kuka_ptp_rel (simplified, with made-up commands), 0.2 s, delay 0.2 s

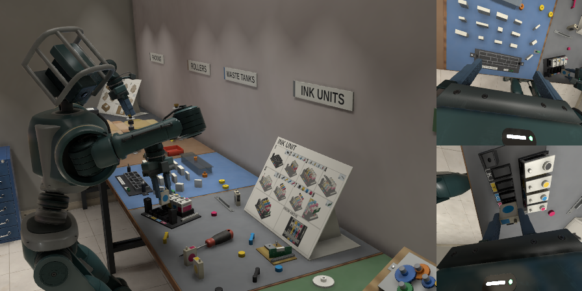R joints 106 16 -108 122 -85 83 -7, 314 -57 103, 7 -20 -98, 94 34 0, 37. L joints -1 85 47 121 108 -111 35, 316 387 319, 33 -16 -93, -2 -99 16, 110. Torso joints 370. Base. Camera -112 -1585 703, 38 89 -27, 92 -40 -4

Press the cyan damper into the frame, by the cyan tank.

R: PTP_REL {A1 -1.69, A2 -0.60, A3 -1.59, A4 -0.55, A5 -2.28, A6 -1.03, A7 0.60}
R: GRIP(24.7)
